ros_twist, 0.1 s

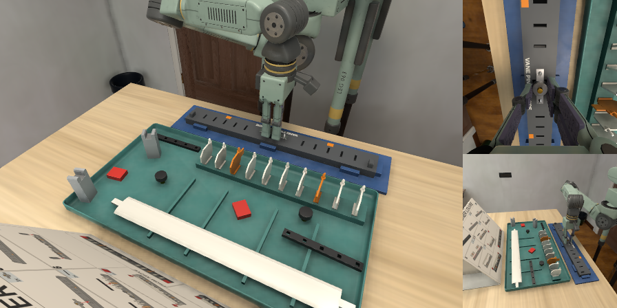R 494 84 50, 0 0 -100, 99 11 0, 26. Base. Camera 1009 312 468, -61 -42 -67, -55 83 -2

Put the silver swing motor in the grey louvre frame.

twist: {linear: {x: 0.001, y: -0.002, z: -0.015}, angular: {x: 0.00, y: 0.00, z: 0.00}}
gripper: {position: 0.017}
cmd_vel: {linear: {x: 0.000, y: 0.000}, angular: {z: 0.00}}
